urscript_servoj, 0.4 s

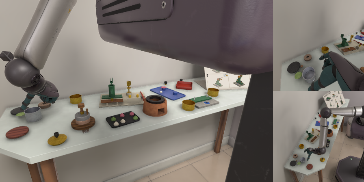R joints -23 86 31 84 51 -65 18, 543 338 90, 47 41 -78, 66 -75 0, 67, tips 15 -9 124, 15 102 124, 6 44 74, -10 40 66, -21 39 59. Torso joints 880. Base. Camera -145 239 352, 85 -39 -36, -42 -91 0
servoj([-0.4080, 1.5079, 0.5494, 1.4609, 0.8819, -1.1419, 0.3118])
rq_move(77)
set_thumb([0.015, -0.009, 0.124])
set_index([0.015, 0.102, 0.124])
set_middle([0.006, 0.044, 0.074])
set_ring([-0.010, 0.040, 0.066])
set_little([-0.021, 0.039, 0.059])
set_torso([0.880])
set_base([0.000, 0.000, 0.0000])

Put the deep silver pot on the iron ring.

servoj([-0.4260, 1.5515, 0.5455, 1.3794, 0.8867, -1.1167, 0.2848])
rq_move(117)
set_thumb([0.015, 0.003, 0.124])
set_index([0.015, 0.093, 0.125])
set_little([-0.022, 0.039, 0.060])
